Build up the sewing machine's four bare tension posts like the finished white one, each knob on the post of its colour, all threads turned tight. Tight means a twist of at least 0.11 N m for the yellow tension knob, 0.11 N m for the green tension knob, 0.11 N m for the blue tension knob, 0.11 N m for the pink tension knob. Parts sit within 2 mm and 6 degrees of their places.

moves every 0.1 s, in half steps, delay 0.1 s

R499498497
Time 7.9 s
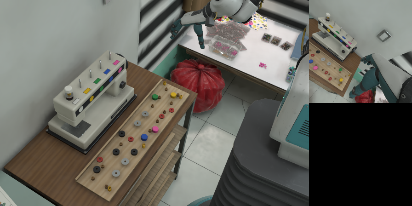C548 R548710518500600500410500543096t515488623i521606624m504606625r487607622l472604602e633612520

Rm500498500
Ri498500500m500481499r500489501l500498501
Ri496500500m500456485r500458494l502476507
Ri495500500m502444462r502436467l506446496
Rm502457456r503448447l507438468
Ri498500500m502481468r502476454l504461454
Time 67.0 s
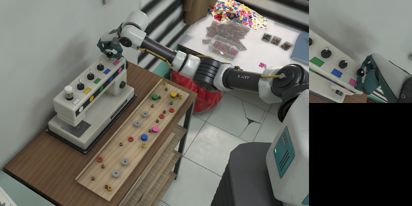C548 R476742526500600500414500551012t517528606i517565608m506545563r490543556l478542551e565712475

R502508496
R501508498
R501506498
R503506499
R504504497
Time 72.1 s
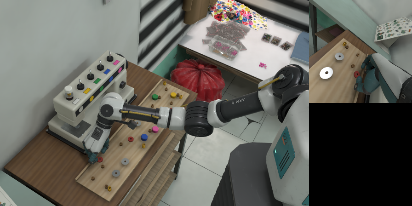C548 R471792440500600500447500415016t517526606i517569608m506544575r490540566l478539560e556728439

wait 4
R502498501
hold
hold
hold
R501502498
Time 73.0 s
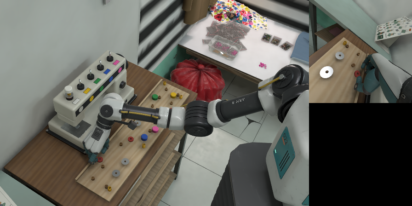C548 R471792441500600500447500415016t517526606i517569608m506544575r490540566l478539560e556728439

R501512498
R502518496
R502518496
R502512496
R501506498t500505500i500495500
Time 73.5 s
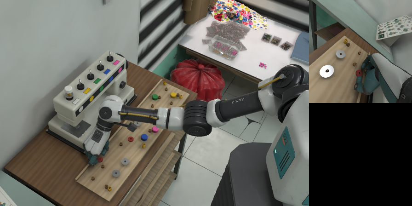C548 R471796441500600500447500415016t517526606i517569608m506544575r490540566l478539560e554727439

R501502498
Ri501495500
Ri501495500
Ri501495500
Rt500498500i500499500
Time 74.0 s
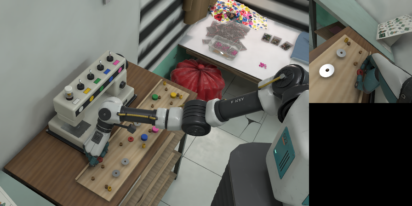C548 R471797441500600500447500415009t517530607i518563608m506543575r490540566l478539560e553726439

R503498499t501501498i500498498m500500498r500500498l501500498
Rt501502498m500500497r500500497
Rt501504499i501496499m500500497l501500497
Rm500500497r500500497l501500497
R502494496t500503499m500500497r500500497
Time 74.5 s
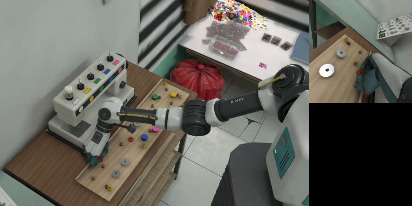C548 R471797441500600500447500415008t518530606i518562607m506544572r490540564l479539558e553726439

R504488497m500500497r500500497l500500498
R504476497i500496498m500500497r500500497l500500498
R503462499
R504446502499504502500m500500497r500501498l500501498
R504428505499514502500
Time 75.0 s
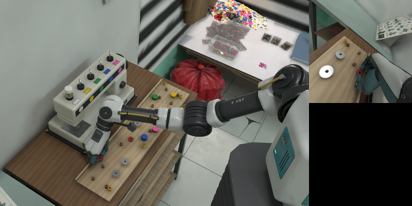C548 R471794441500600500447500415008t518530607i518562608m506544568r490540559l479539554e555727439

R504414509500528500500
R505404512500542500500m500501498r499501499l500501499
R506400519500552500500
R506400523500556500500
R505400530498556499500
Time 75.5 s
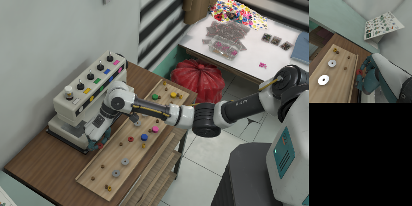C548 R472775443499600500428500431008t518530607i518562608m506544564r490541558l478541552e564733443

R503402533498556499500
R504406540500554500500
R502408544500556500500
R498412551500556500500
R495416558500556500500
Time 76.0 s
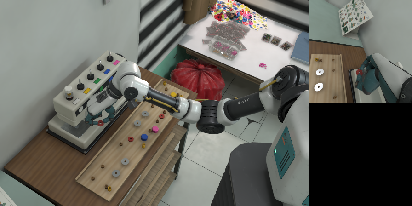C548 R472752452499600500405499470008t518530607i518562608m506545564r490541558l478541552e567734447

R487424563500554500500
R480430569500554500500
R470442575501556498500
R460454576501556498500
R451470572501554498500
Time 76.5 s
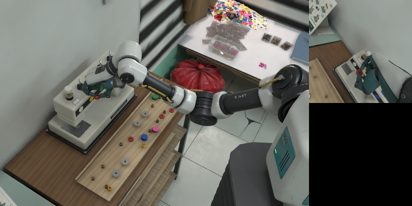C548 R468735469499600500401500516008t518530607i518562608m506545564r490541558l478541552e560727450

R442484567500552500500
R443496554502540501500t498502498r500501500
R450504539502522501500
R463506524502508501500
R476506515
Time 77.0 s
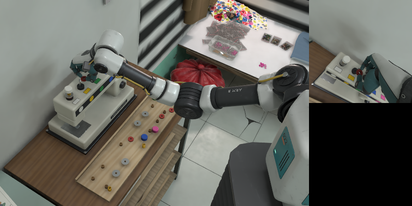C548 R455732484500600499414501550008t517530607i518562608m506545564r490542558l478541552e546714447

R487504507
R497504501
hold
hold
hold
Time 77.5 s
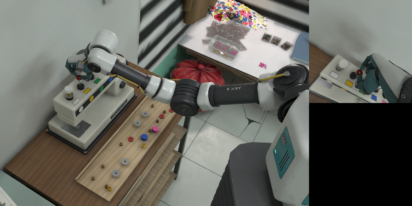C548 R452734486500600500414500551008t517531607i518562608m506545564r490542558l478541552e544711447

hold
R501500498
R503502499
R504504497
R504504497
hold
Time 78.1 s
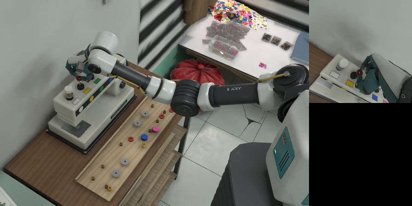C548 R452735486500600500414500551008t517531607i518562608m506545564r490542558l478541552e544712447

R501500498
hold
R502500496
hold
R504500497
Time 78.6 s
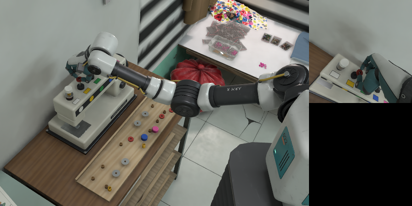C548 R452736486500600500414500551008t517531607i518562608m506545564r490542558l478541552e544712447

R503500499
R503504499
R503506499
R504508497
R502508496
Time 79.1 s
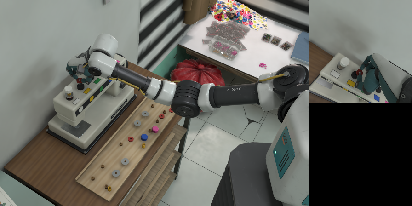C548 R452738486500600500414500551008t517531607i518562608m506545564r490542558l478541552e545713447

R502508496
R501508498
R503510499
R504510497
R504510497
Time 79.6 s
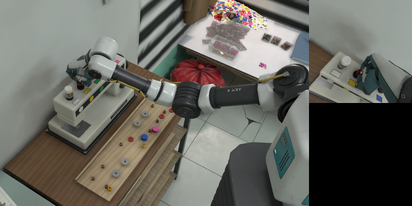C548 R452741486500600500414500551008t517530607i518562608m506545564r490542558l478541552e545714447

R502508496
R501508498
R502506496
R504504497
R504502497
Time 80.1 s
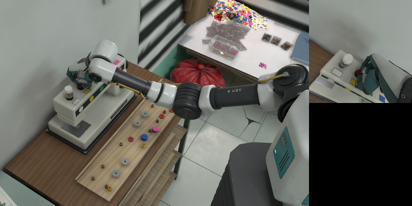C548 R452744486500600500414500551008t517530607i518562608m506545564r490542558l478541552e546714446

hold
hold
Rt500501499i501496499
Ri500499500
Rt500499500i500501500
Rt499496500i499503500
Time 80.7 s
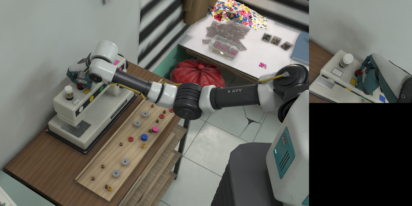C548 R452744486500600500414500551008t517530606i518563608m506545564r490542558l478541552e546715446

Rt499494500i499505500
hold
Rt501498500i500503500m500499504r500500502l500499502
Rm500499507r500500504l501497503
R501492498i500501500m500499507r500499503l501499505
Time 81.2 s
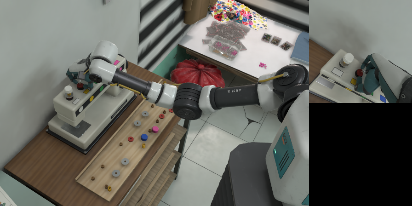C548 R452745486500600500414500551016t516525606i517568608m506544565r490542558l478541552e546715446

R501478498m500500506r500500502
R504462497r500500502l500500503
R516444490r500500502
R533440479500502500500m500500501r500500502l500500502
R564456464500506500500r500500502
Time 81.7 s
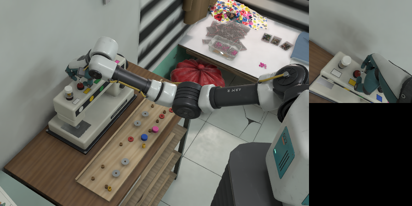C548 R452739486500600500414500551016t517525606i517568608m506544573r490542563l479539558e546714447

R591480451500512500500
R610512445501516498500
R611532447501516498500r500499501
R606554452499516497500
R599568457498516499500r500499501
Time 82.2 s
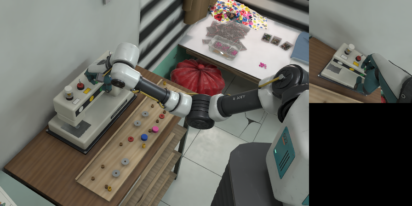C548 R472737476499600501419499558016t517525606i517568608m506543574r490541565l478539559e560729446

R589582463498516499500
R581594470500516500500
R567602479500516500500
R555610481499516497500
R540614487501516498500
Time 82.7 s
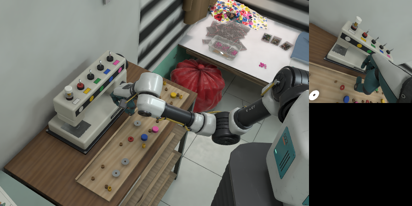C548 R493757468499600500427499569016t517525606i517568608m506543574r490540566l479539559e583743441

R531618489500514500500
R522608493500512500500
R513594496500510500500
R506570497
R504554497
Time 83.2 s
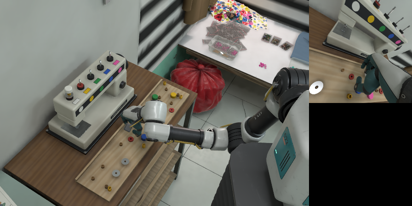C548 R500783466500600500435500576016t517525606i517568608m506543574r490540566l479539559e594747434

R501532498
R501518498
R501506498
hold
hold
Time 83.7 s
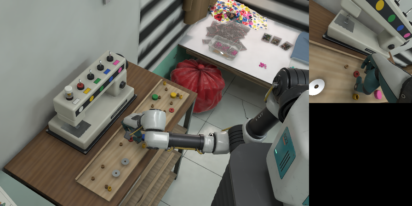C548 R500792466500600500436500577016t517525606i517568608m506543574r490540566l479539559e595748433

hold
hold
hold
R499496497
hold
R499498497
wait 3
R501504498
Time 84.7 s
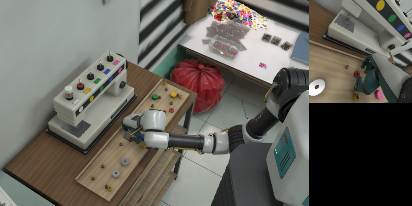C548 R500792466500600500436500577016t517525606i517568608m506543574r490540566l479539559e595748433

R501514498
R501520498
R501520498
R501514498
R501508498t501505500i501495500
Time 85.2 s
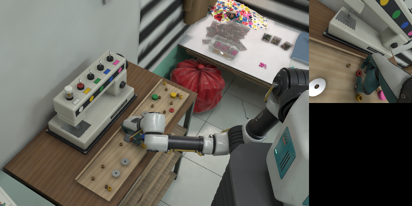C548 R500796466500600500436500577016t517525606i517568608m506543574r490540566l479539559e595748432

R501504498
Ri500495500
Rt500502500i500495500
Ri500495500
Rt499497500i500499500
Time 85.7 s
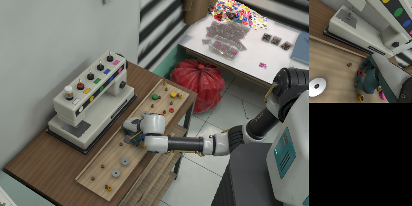C548 R500797466500600500436500577008t518530607i518562608m506543574r490540566l479539559e595748432

Rt500500499i500498499m500500499r500500499
Rt501502498i501498498m500500497r500500497l501500497
Rt501505499i501496498
Rt500504499m500500497r500500497
R500494500m500500497r500500497l500500498
